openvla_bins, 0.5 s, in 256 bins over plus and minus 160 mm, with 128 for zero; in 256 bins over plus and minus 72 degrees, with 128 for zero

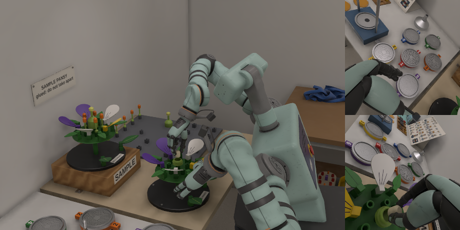R 17 124 1559, 3 91 40, -82 26 -51, 7, tips 13 25 105, 13 51 106, 6 37 57. L 44 163 1211, -15 9 98, 62 -77 17, 81, tips 13 10 103, 18 -89 104, 3 -89 105. Base. Camera 1680, -3 -91 -41

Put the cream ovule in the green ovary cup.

128 142 134 132 128 127 0 128 128 128 128 128 128 128 128 128 128 128 128 128 128 128 255 128 128 128 128 128 128 128 128 128 128 128 128
